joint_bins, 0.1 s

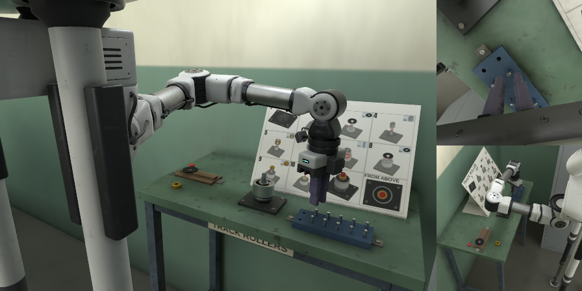R joints -14 99 91 112 82 86 18, 583 -312 64, 1 0 -100, 90 -43 1, 15. Torso joints 620. Base. Camera -85 -439 387, 82 50 -29, 52 -85 0

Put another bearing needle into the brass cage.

128 128 128 128 128 128 128 36 128 128 128 128
